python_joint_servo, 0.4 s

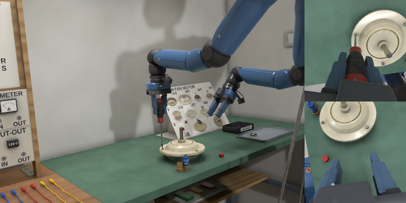R joints 22 -3 98 42 -89 -81, 469 -214 166, 33 58 -74, 87 -50 0, 50. L joints -20 38 58 0 -96 -22, 618 19 213, 0 0 -100, -67 -74 0, 30. Torso joints 838. Base. Camera -78 1168 438, 53 -84 -14, -85 -53 -6
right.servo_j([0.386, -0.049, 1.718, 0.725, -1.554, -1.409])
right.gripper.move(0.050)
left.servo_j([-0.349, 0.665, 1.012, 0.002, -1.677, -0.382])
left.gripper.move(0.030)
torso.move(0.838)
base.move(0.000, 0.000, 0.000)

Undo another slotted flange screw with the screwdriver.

right.servo_j([0.385, -0.047, 1.715, 0.725, -1.554, -1.408])
left.servo_j([-0.349, 0.668, 0.992, 0.002, -1.663, 0.352])
left.gripper.move(0.000)
